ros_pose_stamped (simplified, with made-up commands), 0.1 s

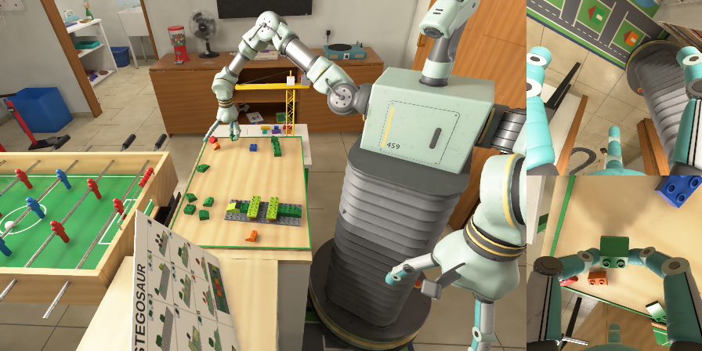R 40 -715 67, 0 0 -100, 88 48 0, 92, tips 0 -25 147, 21 13 146, -98 57 126. L 530 137 261, 0 0 -100, 0 -100 0, 142, tips 0 82 147, 71 -41 147, -71 -41 147. Base. Camera 862 31 708, -64 -45 -62, -54 84 -5
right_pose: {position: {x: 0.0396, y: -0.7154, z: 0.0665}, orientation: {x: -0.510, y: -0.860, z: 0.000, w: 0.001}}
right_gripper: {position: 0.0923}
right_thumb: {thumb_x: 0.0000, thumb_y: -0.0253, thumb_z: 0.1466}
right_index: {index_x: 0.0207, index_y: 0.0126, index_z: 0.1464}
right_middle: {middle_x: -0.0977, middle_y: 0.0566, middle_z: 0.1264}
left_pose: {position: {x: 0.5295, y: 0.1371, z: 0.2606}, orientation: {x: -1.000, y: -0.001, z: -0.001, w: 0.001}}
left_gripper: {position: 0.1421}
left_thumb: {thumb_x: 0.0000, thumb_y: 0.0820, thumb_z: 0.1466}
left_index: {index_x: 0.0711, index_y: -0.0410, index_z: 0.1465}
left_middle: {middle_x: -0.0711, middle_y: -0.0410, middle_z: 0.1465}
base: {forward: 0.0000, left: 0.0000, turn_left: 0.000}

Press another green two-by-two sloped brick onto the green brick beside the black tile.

right_pose: {position: {x: 0.0396, y: -0.7145, z: 0.0666}, orientation: {x: -0.510, y: -0.860, z: 0.000, w: 0.000}}
right_gripper: {position: 0.0770}
right_thumb: {thumb_x: 0.0000, thumb_y: -0.0197, thumb_z: 0.1448}
right_index: {index_x: 0.0148, index_y: 0.0048, index_z: 0.1432}
right_middle: {middle_x: -0.0972, middle_y: 0.0567, middle_z: 0.1268}
left_pose: {position: {x: 0.5294, y: 0.1374, z: 0.2606}, orientation: {x: -1.000, y: -0.001, z: -0.002, w: 0.001}}
base: {forward: 0.0002, left: -0.0001, turn_left: 0.000}
